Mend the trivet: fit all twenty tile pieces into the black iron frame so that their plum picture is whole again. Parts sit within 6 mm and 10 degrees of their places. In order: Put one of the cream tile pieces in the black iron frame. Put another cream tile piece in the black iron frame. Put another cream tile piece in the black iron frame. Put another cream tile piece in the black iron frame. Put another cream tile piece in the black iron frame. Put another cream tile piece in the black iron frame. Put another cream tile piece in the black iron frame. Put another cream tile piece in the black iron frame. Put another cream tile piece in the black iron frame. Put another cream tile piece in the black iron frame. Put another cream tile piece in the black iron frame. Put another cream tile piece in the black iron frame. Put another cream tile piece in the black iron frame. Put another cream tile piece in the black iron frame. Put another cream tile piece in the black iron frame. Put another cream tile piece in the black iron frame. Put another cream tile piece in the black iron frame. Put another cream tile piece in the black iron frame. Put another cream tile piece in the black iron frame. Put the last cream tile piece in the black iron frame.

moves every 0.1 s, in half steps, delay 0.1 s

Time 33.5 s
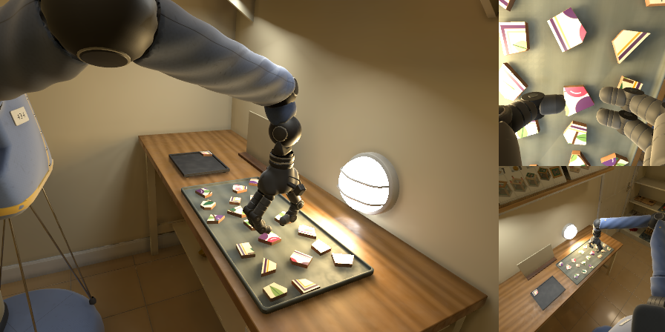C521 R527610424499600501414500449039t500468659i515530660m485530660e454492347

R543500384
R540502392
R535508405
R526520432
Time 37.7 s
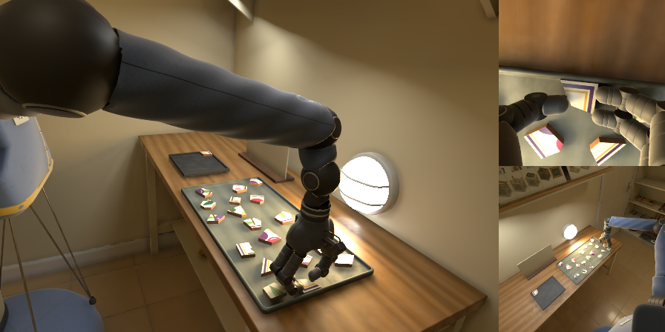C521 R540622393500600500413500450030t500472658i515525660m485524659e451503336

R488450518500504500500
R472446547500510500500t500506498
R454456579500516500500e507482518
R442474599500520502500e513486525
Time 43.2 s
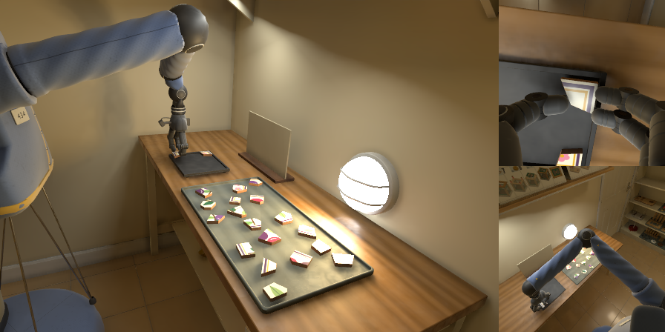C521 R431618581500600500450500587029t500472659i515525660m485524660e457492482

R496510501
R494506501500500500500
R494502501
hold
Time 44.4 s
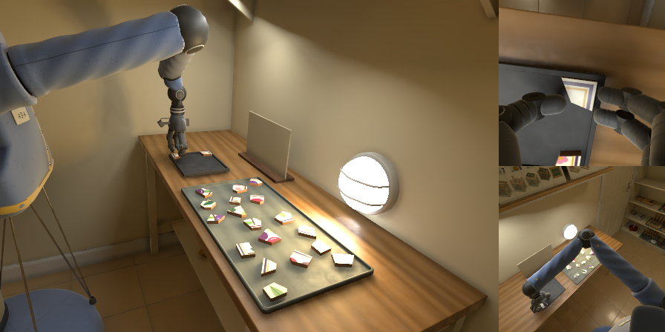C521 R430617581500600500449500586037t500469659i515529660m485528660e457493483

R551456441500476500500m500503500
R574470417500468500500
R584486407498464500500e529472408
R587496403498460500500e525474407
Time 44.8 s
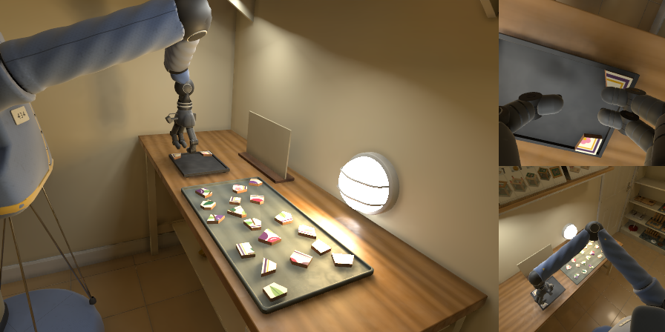C521 R445609565500600501431500572044t500466659i515532660m485532660e461483464

R584498405498456500500t500501500e522480409
R585498403498454500500e518482408
R587496403498454500500e514480411
R585498403498452500500e509480414
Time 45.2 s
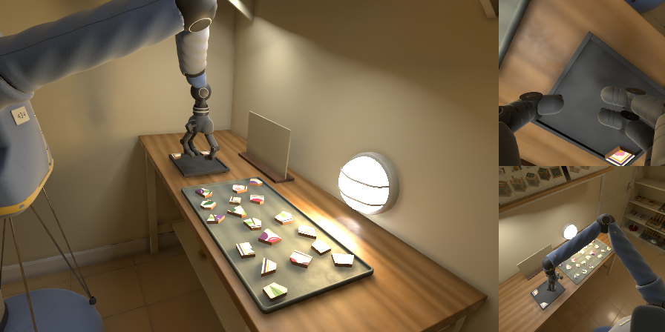C521 R462609547500600500413500549043t500466659i515532660m485532660e465479449

R586496405498450500500e506482418
R586498405498448500500e503484421
R586496405498448498500e501484425
R586496405500448498500e498488426
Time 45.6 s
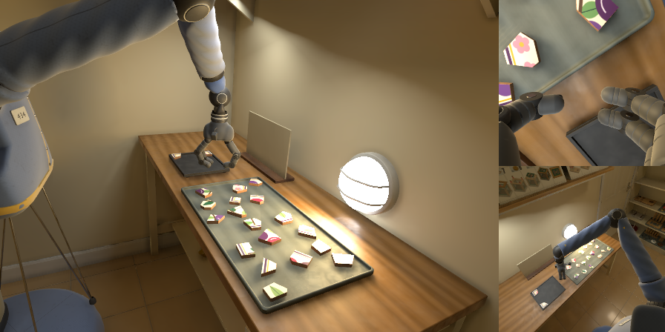C521 R481609526500600500401500513043t500467659i515532660m485532660e466474430

R585498403498446500500e510514420
R584498405498446500500e515532415
R586498405498448498500e514538417
R584498405498448498500e514544419
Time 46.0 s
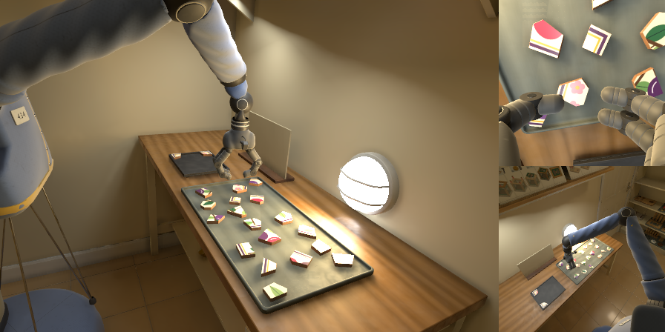C521 R500609505499600501404500474043t500467659i515532660m485532660e467476412

R584498405498448500500e510540427
R585498403498450500500e509542433
R585496403498452498500e503530444
R584498405498452498500e499522453
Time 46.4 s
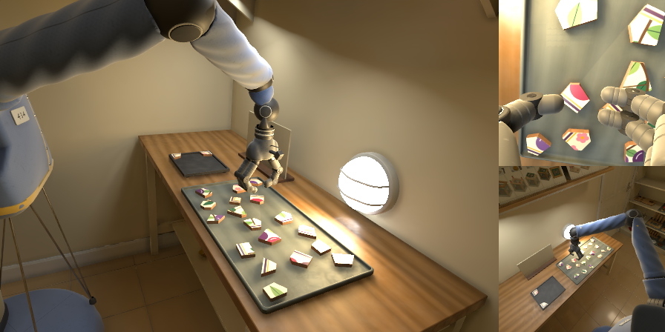C521 R518609484499600501420500440043t500467659i515532660m485532660e469483395

R584496405498454498500e502528460
R584498405498456498500e502524468
R586498405498460498500e501518476
R581502410498464498500e506532479
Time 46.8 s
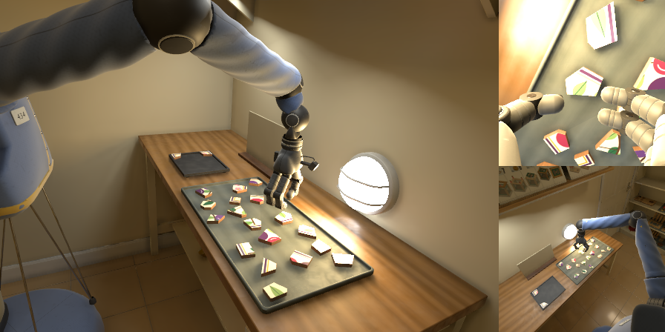C521 R537610463499600501445500417043t500467659i515532660m485532660e468488385

R571508420498470498500e509536485
R551522441498478498500
R529524467498486498500
R511516488
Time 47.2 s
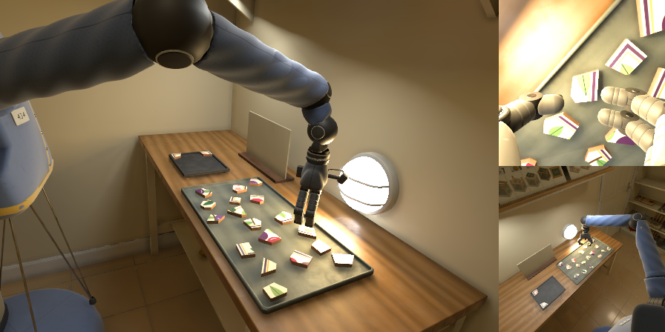C521 R552614447499600501463500407043t500467659i515532660m485532660e470493381

hold
hold
R498496502
hold
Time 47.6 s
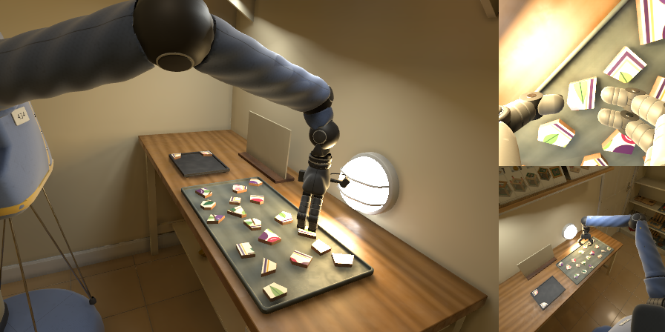C521 R552615447500600500464500407043t500467659i515532660m485532660e470494381

hold
hold
R497496504
hold
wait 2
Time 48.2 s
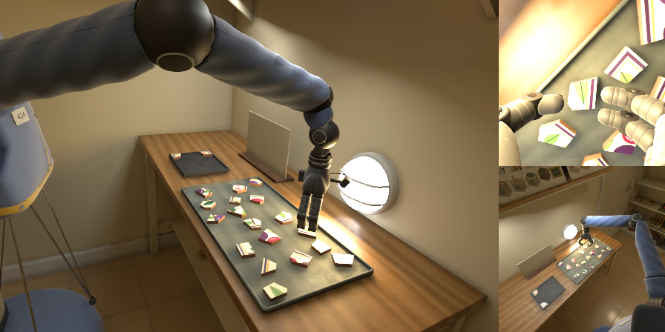C521 R552615447500600500464500407043t500467659i515532660m485532660e470494382

R496510501500498500500
R496524501e510532500
R498528502e513542498
R498522502e511538498
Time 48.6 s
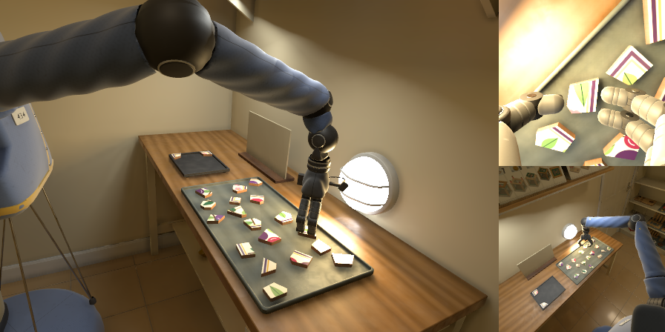C521 R552619447500600500464500407043t500467659i515532660m485532660e470496381

R498514502e508528500
R498504500
R498500502
hold
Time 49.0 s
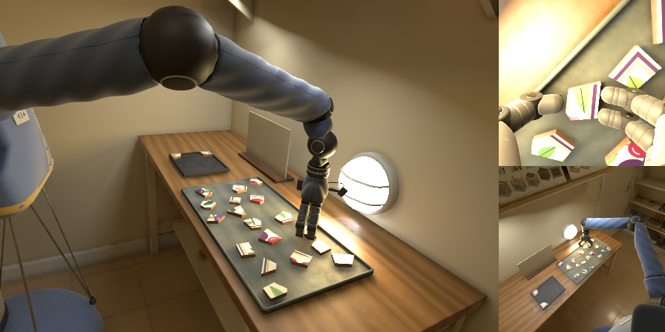C521 R552622447500600500464500407043t500467659i515532660m485532660e471501380

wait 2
Rt500506500i500495500m500495500
hold
Ri500495500m500495500
Rt500498500i500495500m500501500
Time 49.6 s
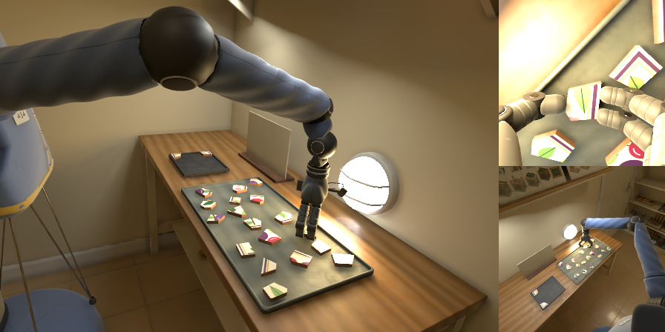C521 R552622448500600500464500407035t500471659i515529660m485529660e472501380

Rt500500499i500499499m500499499
Rt500502498i500498499m500497499
Rt500504498i500498498m500496499
hold
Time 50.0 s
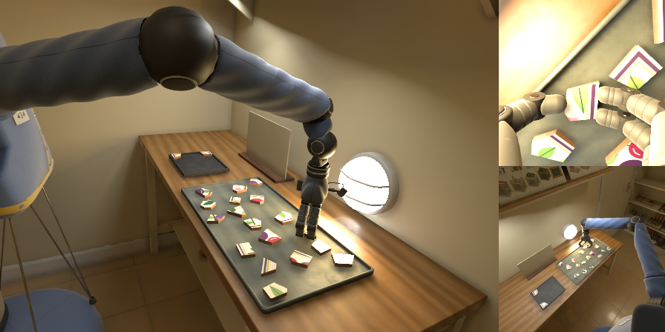C521 R552622448500600500464500407035t500470659i515527660m485528660e472501380

R498484502t500505498i500496499m500495499
R498464502
R487450516500506500500
R465446544500518500500
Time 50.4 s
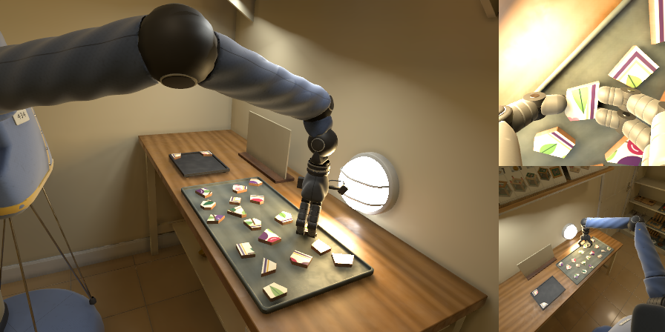C521 R552618448500600500464500407035t500470659i515527660m485528660e471498380

R444456575500528500500
R430476594498536500500
R424492603500540500500e513508539
R422498607500544502500e512508543
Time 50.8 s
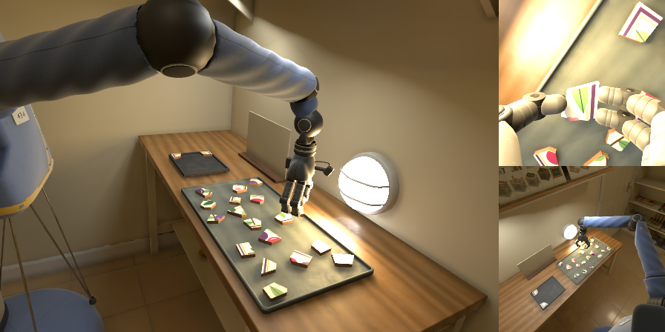C521 R540611464501600500444500417035t500470659i515527660m485528660e471496384

R422496607502546502500e509492555
R422496605502548500500e508486561
R422496605500552500500e510498561
R422498607502554500500e509498567
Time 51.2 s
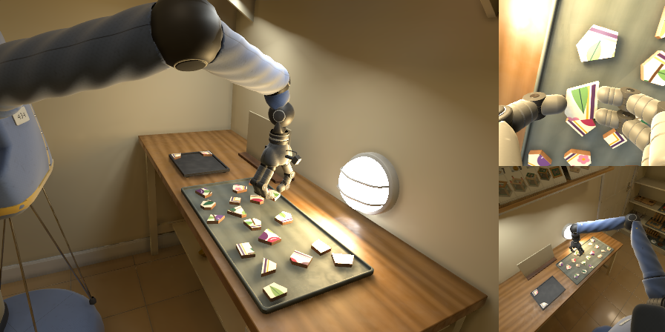C521 R526611484501600500422500438035t500470659i515527660m485528660e472494393

R422498605502554502500e504488572
R422494605502554500500e506496575
R422496605502556500500e510514573
R422498603502556500500e502496582
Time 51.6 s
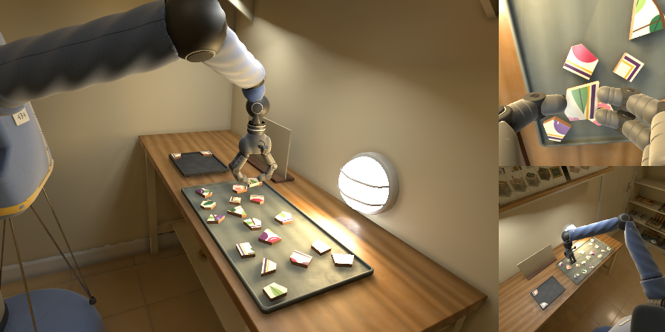C521 R509611506501600500404501473035t500470659i515527660m485528660e473492408

R422498605502556500500e497490589
R422494605502556500500e499508587
R422498605502556502500e497512589
R424498605502554502500e485490597
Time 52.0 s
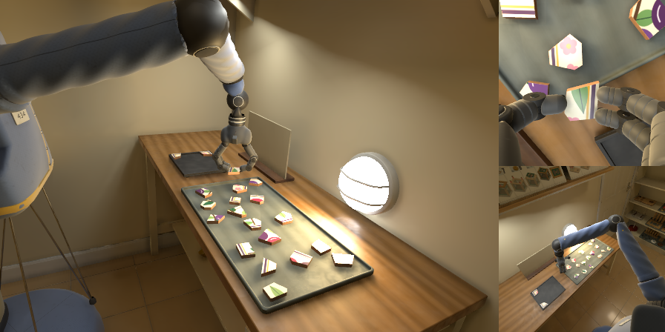C521 R490611531500600500402500521035t500470659i515527660m485528660e473491431

R422496605500554500500e484498599
R420496604500552500500e488518593
R422498605502550500500e479506596
R422498605502548500500e468492602
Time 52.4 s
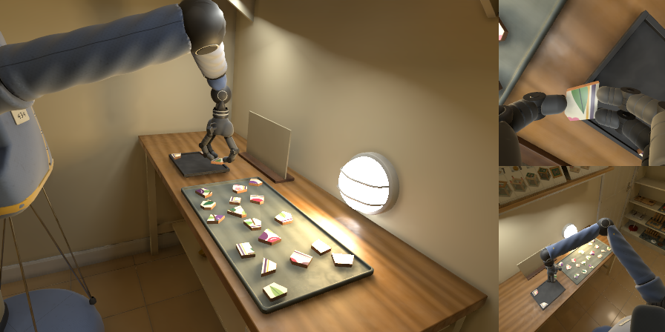C521 R476610551500600499415500553035t500470659i515527660m485528660e470491447

R422496605502546498500e470508600
R421498602500544500500e473526597
R427500600502540500500m500495497e462510597
R433502593502534500500e453494591
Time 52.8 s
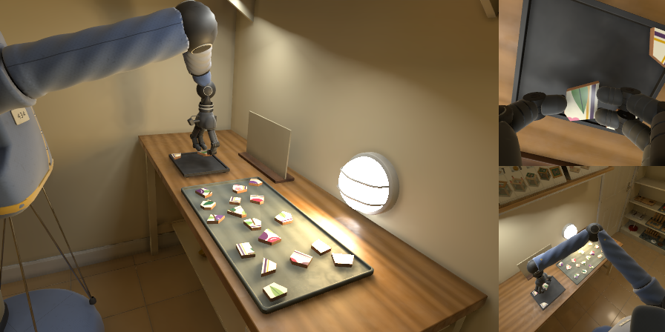C521 R460611573500600499438501579035t500470659i515527660m485528660e463492469

R445506573502526498500e463506572
R462516546500516500500e483524546
R481518523502508500500e495522524
Re500512508
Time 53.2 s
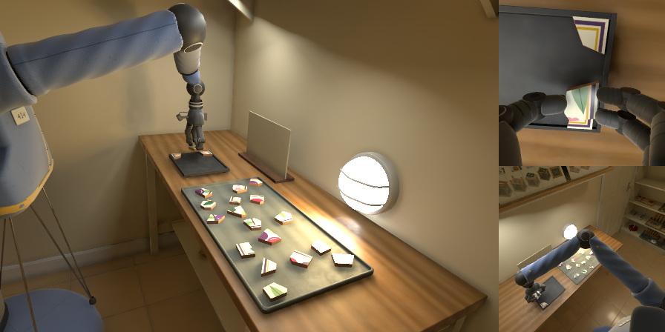C521 R448613588500600499456501590035t500470659i515527660m485528660e455493485

hold
hold
hold
hold
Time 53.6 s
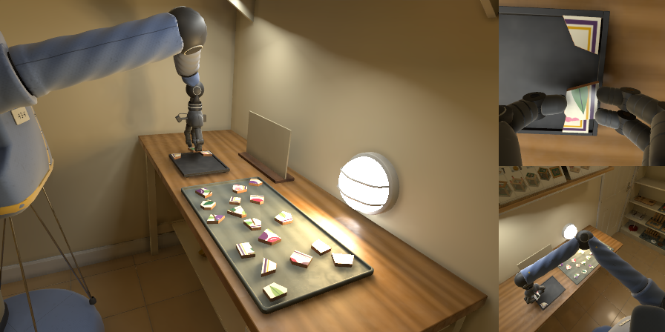C521 R447614589500600500457500590035t500470659i515527660m485528660e455493486

hold
R498498498
hold
hold
hold
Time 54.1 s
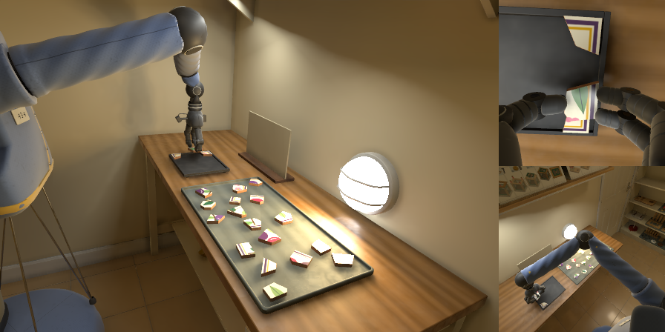C521 R448614589500600500456500590035t500470659i515527660m485528660e455493485

R500506498500502500500
R501514496500504500500
R498518498
R498514500
R498512500
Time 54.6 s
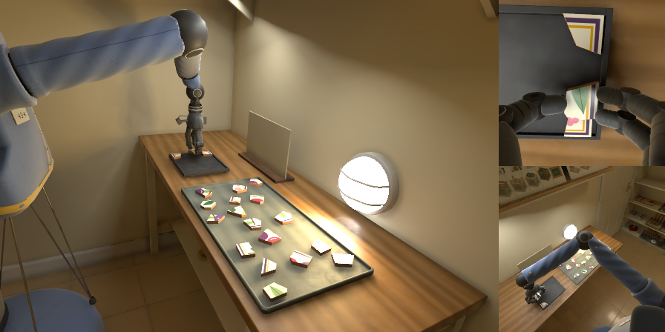C521 R448617589500600500458500591035t500470659i515527660m485528660e456496485

R498510502
R499508504
R499506504
R500502502
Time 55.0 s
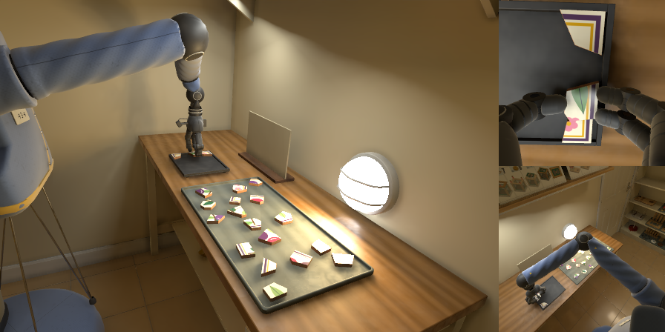C521 R448620589500600500458500591035t500470659i515527660m485528660e457497486

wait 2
Rt500504499i500498500m500496499
Rt500501500i500499500m500499500
R498498500t500499500i500501500m500501500
R498494500t500498500i500502500m500502500
R498476500t500496500i500504500m500504500
R503456495500502500500t500494501i500508501m500507502
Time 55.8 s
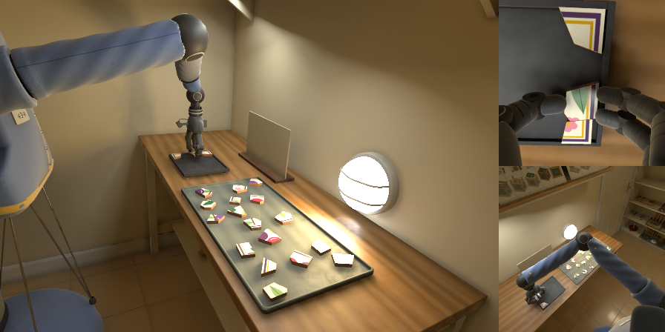C521 R448620589500600500458500591036t500469659i515527660m485529660e457498486

R519450467500508500500m500505501
R539456436500516500500e525474438
R558470412500520500500m500501500e535480415
R565484399500524500500e541494404
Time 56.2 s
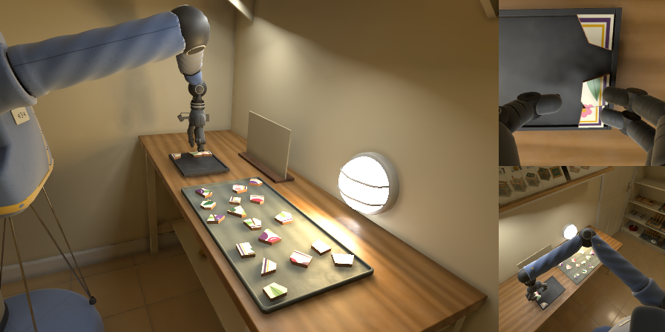C521 R454610580500600501465500594048t500464660i515535661m485535661e461491473

R568496393498526502500e543504398
R568498393498528502500e536504399
R568498393498530500500
R568498393498530500500e526502401
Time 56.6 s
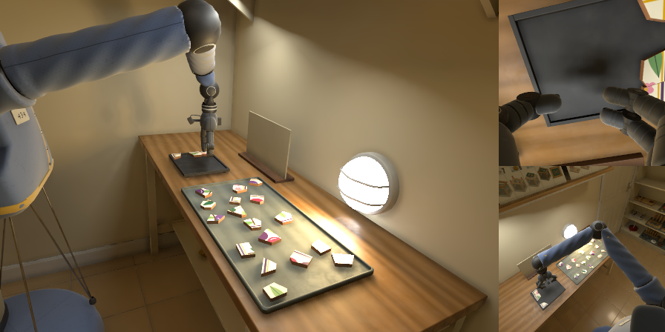C521 R469609558500600500485500599049t500463660i515535661m485535661e469491450

R568498393498528500500e510474410
R568498395500528500500e505474411
R566496395500528500500e510494408
R568500395498526500500e512510409
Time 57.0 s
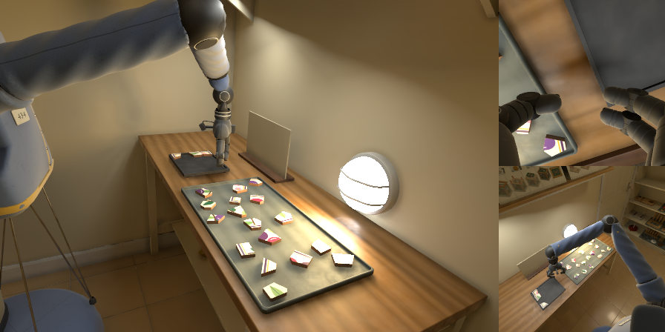C521 R483609537500600500504499600049t500463660i515535661m485535661e471487434

R565504401498524500500e509512416
R556512413498520500500e508520428
R539520438498512500500e507520453
R522526463498506500500e507520477
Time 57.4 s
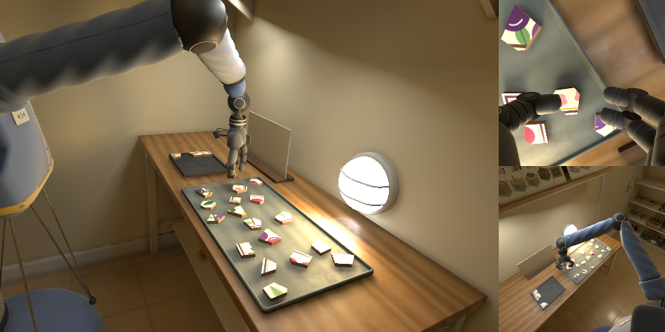C521 R497611516500600500521500598049t500463660i515535661m485535661e473489415

R507518485498504500500
hold
hold
hold
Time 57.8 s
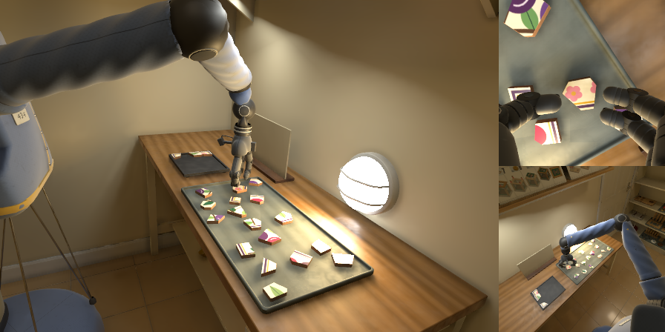C521 R500615511500600500525500597049t500463660i515535661m485535661e474492412

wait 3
R499498504
hold
R498496502
hold
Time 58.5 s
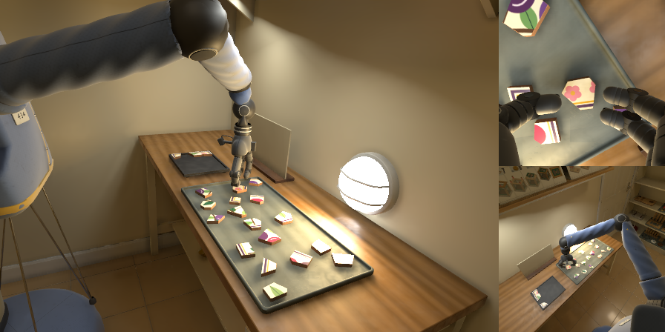C521 R500615511500600500525501597049t500463660i515535661m485535661e474491412

hold
R499510496
R498522489
R498528491
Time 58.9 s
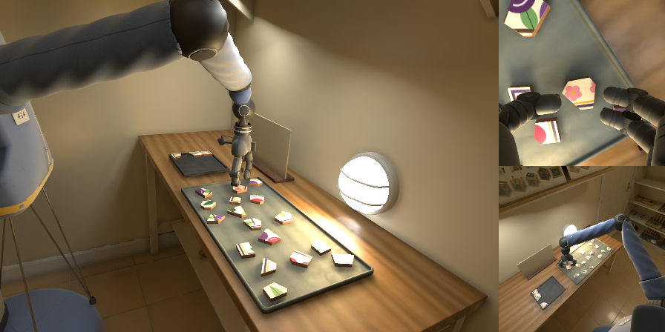C521 R500617511500600499525501597049t500463660i515535661m485535661e474493412

R498522498
R498516502
R498510502
hold
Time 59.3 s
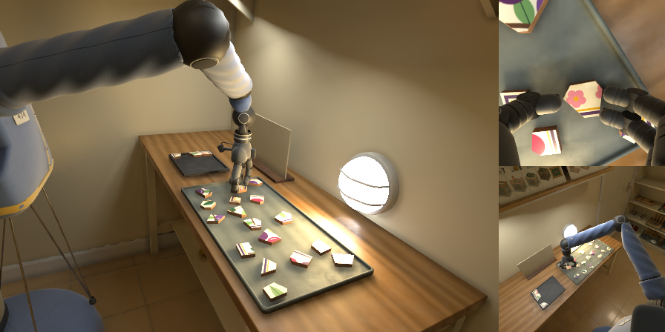C521 R500622510500600500525501597049t500463660i515535661m485535661e475496412

hold
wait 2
Rt500504499i500496499m500496499
Rt500505499i500495499
Rm500496499
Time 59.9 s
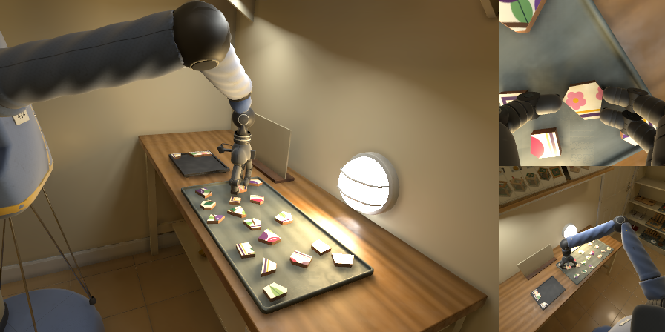C521 R500622510500600500525500597048t500464660i515535661m485534661e475496412

Rt500498500i500499500m500499500
Rt500504498i500499499m500499499
Rt500506498i500498499m500498499
R498494502
R498476502i500497499m500497499
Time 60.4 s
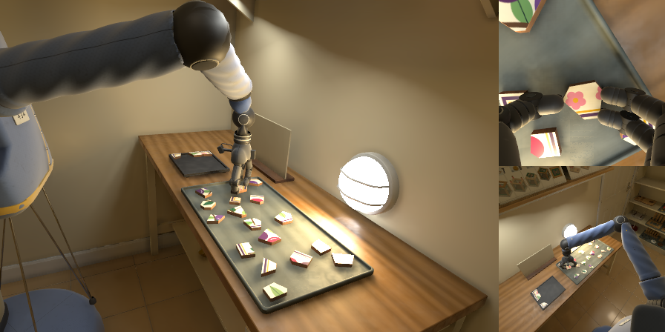C521 R500622510500600500525500597043t500466659i515532660m485532660e475496412

R495456507500498500500i500496499m500496499e492474500
R480446537500494500500t500505498i500495498m500495498e491468527
R461450572500488500500t500506498e493474558
R447468602500482500500e493484586
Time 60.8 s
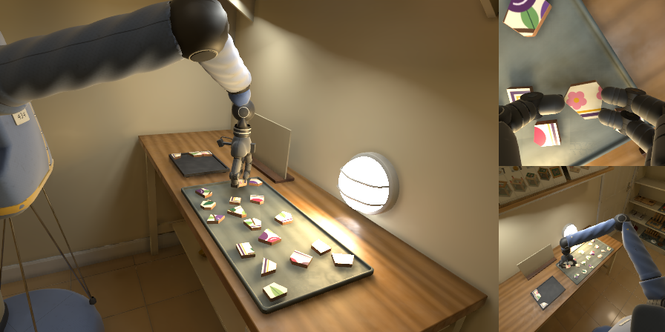C521 R498613515500600500522500598042t500467659i515532660m485532660e473489417

R441486613500478500500e493494598
R438496618500476500500e491502608
R438496618500474500500e486504611
R438498618500474500500e482506611
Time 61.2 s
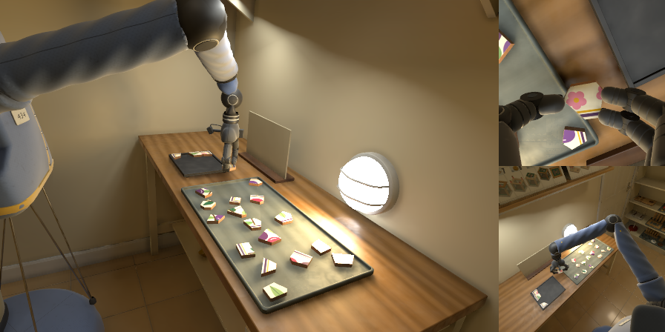C521 R487611535500600500508500600042t500467659i515532660m485532660e471488434

R438496618500474498500e476504611
R437496620500476498500e472508611
R438498618502476500500e468512610
R442502609502480500500e466512601
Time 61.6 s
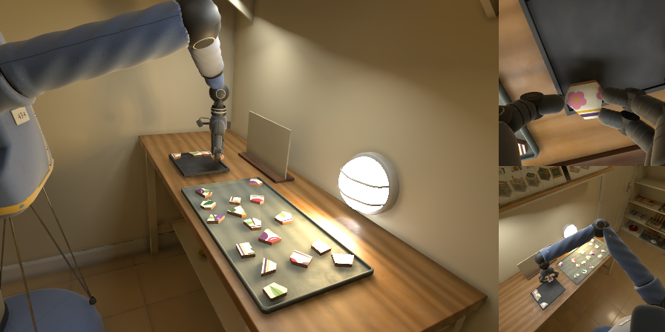C521 R472611564500600499486501599042t500467659i515532660m485532660e464489464

R448504596502484498500e466512591
R462510570500488498500e475516566
R477516542e486520542
R490512518502498500500e496516518
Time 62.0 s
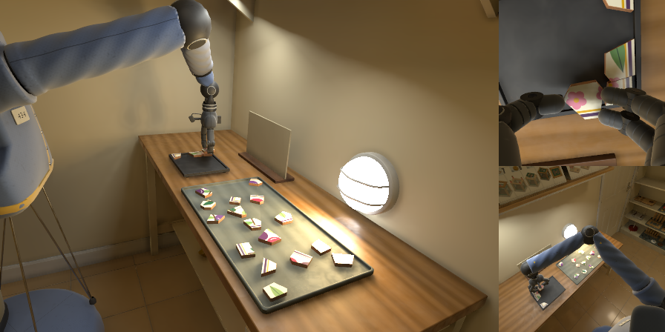C521 R463612581500600499476501597042t500467659i515532660m485532660e458490477

hold
hold
hold
hold
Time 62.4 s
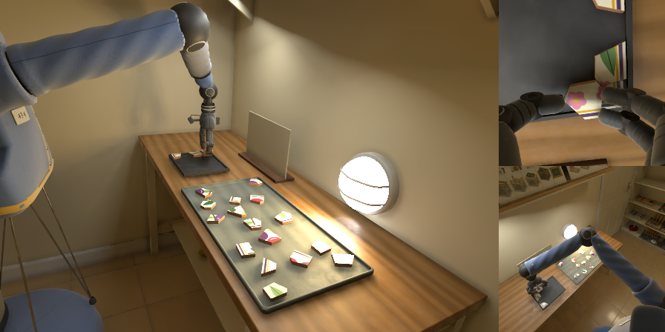C521 R462614583500600500475500597042t500467659i515532660m485532660e458491480

hold
R498498500
R498498498
hold
hold
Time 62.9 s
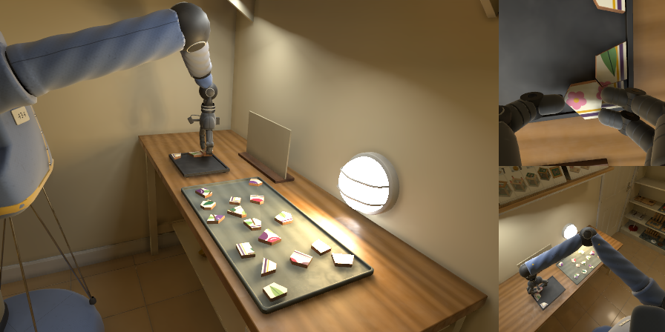C521 R462614583500600500475500597042t500467659i515532660m485532660e458491479

hold
R498506498
R501516496
R501518496
R500514500
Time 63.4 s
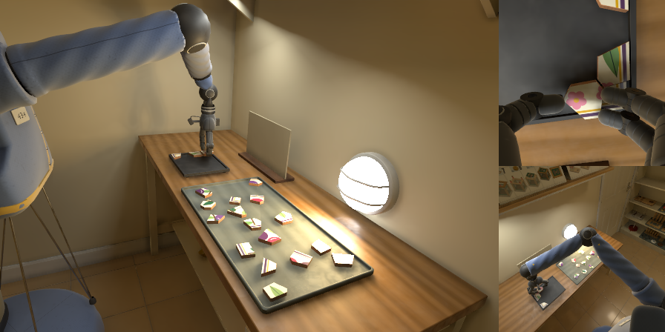C521 R462616582500600500475500597042t500467659i515532660m485532660e459492479

R498508502
R497506504
R499504504
R501502506
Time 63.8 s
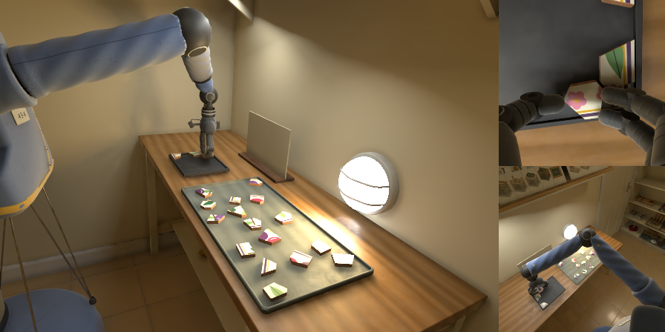C521 R463619583500600500475500597042t500467659i515532660m485532660e459494479

hold
hold
hold
R497498504
R497498505500498500500
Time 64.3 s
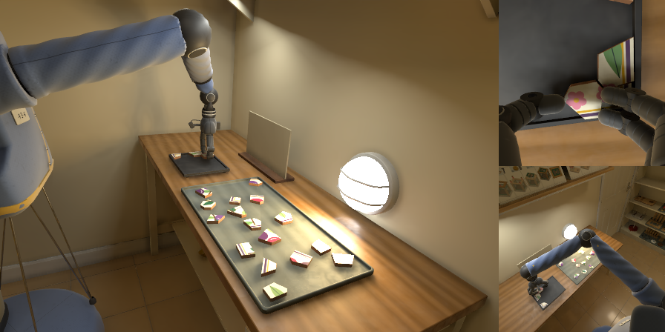C521 R463619583500600500475500597042t500467659i515532660m485532660e459495480

R495498505
R495496505
hold
R498498502
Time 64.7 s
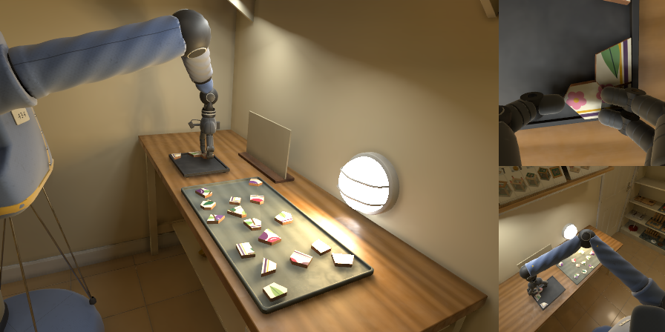C521 R462619584500600500474500597042t500467659i515532660m485532660e458495481

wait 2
R498496500t500505498i500497499m500496499
Rt500502499i500499500m500499500
Rt500499500i500501500m500501500
R498492500t500497500i500502500m500502500
R498474500i500503502m500503502
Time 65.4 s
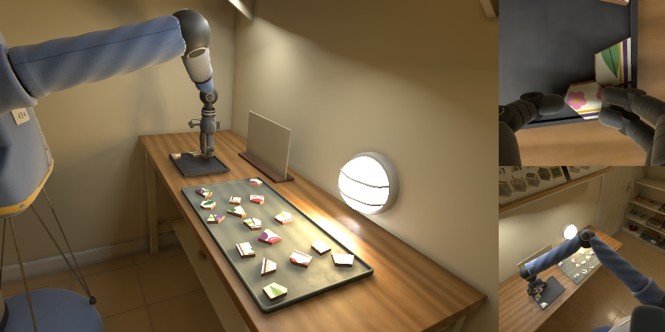C521 R462619584500600500474500597043t500467659i515533660m485533660e458495481

R502456492500502500500t500497500i500502500m500502500
R514454460500510500500i500501500m500501500e510472459
R528464422500518500500e527476426
R538478393500526500500e540488400
